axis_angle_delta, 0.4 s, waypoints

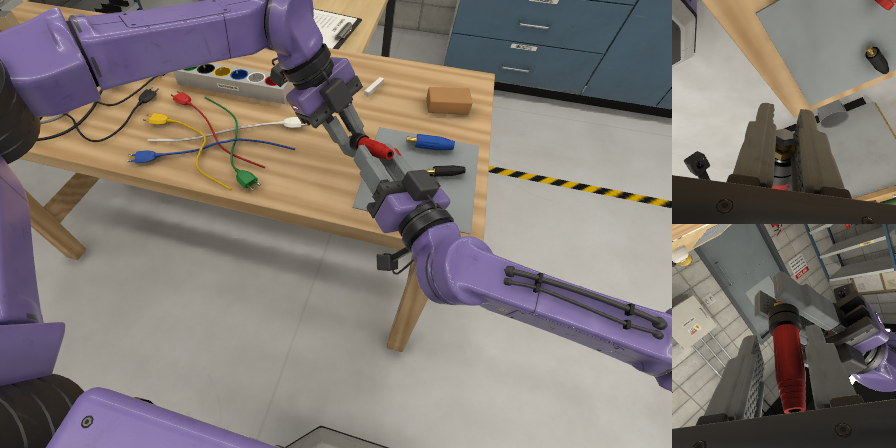R 523 76 186, 76 65 3, -63 72 30, 35. L 566 119 165, -1 -50 -87, 80 -52 29, 18. Camera 120 20 575, 56 16 -81, 28 -96 0

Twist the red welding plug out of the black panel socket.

right position: 0.0 0.0 0.0; gripper: 0.0
left position: 0.0 0.0 0.1; rotation: -0.87 0.50 0.02 0.1; gripper: 0.0
